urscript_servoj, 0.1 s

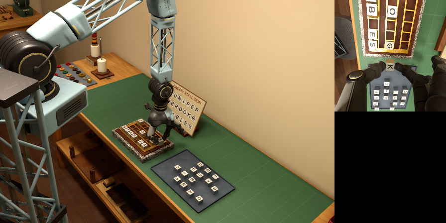R joints 24 62 0 116 9 -1 -9, 546 -210 104, 4 -2 -100, 92 -39 5, 21, tips 0 -24 176, 30 111 168, 0 21 178, -30 110 167. Torso joints 856. Camera -579 -743 1094, 76 34 -56, 44 -90 5
servoj([0.4173, 1.0847, 0.0075, 2.0314, 0.1514, -0.0208, -0.1621])
rq_move(220)
set_thumb([0.000, -0.024, 0.176])
set_index([0.030, 0.111, 0.168])
set_middle([0.000, 0.021, 0.178])
set_ring([-0.030, 0.110, 0.167])
set_torso([0.856])

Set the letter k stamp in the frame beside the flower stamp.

servoj([0.3228, 1.0928, 0.0037, 2.0194, 0.2051, -0.0080, -0.1070])
rq_move(245)
set_thumb([0.000, -0.021, 0.175])
set_middle([0.000, 0.017, 0.176])
